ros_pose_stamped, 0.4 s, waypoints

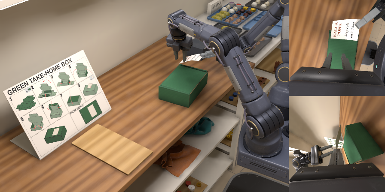R 475 -156 146, 69 71 -14, -20 0 -98, 0. L 539 -34 175, 1 -26 -97, -100 -6 0, 30. Base. Camera -158 1454 1065, 43 -71 -56, -86 -51 -1
right_pose: {position: {x: 0.4745, y: -0.1555, z: 0.1455}, orientation: {x: -0.679, y: 0.330, z: -0.202, w: 0.624}}
right_gripper: {position: 0.0003}
left_pose: {position: {x: 0.5390, y: -0.0342, z: 0.1750}, orientation: {x: 0.722, y: -0.679, z: 0.094, w: 0.089}}
left_gripper: {position: 0.0299}
base: {forward: 0.0000, left: 0.0000, turn_left: 0.000}

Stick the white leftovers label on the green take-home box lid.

right_pose: {position: {x: 0.4595, y: -0.0695, z: 0.1344}, orientation: {x: -0.685, y: 0.308, z: -0.196, w: 0.630}}
right_gripper: {position: 0.0000}
left_pose: {position: {x: 0.5389, y: -0.0343, z: 0.1751}, orientation: {x: 0.722, y: -0.679, z: 0.094, w: 0.089}}
base: {forward: 0.0000, left: -0.0001, turn_left: 0.000}
